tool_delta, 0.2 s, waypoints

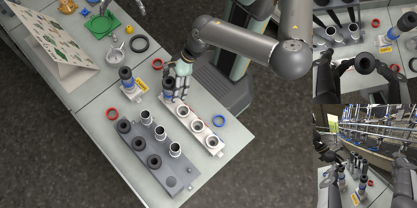R -172 857 713, 3 7 -100, -98 -21 -5, 126, tips 0 -75 145, 23 74 147, 0 74 147, -23 74 147. L -10 1042 512, -45 87 -21, -44 0 90, 40, tips 0 30 145, 23 -81 144, 0 -28 146, -23 -81 144. Base. Camera 1256, -5 93 37, 100 6 0

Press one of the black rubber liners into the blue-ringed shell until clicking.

R500500500 L488498518501500499485t500473490i500502501m500541480r500503501 B500500500
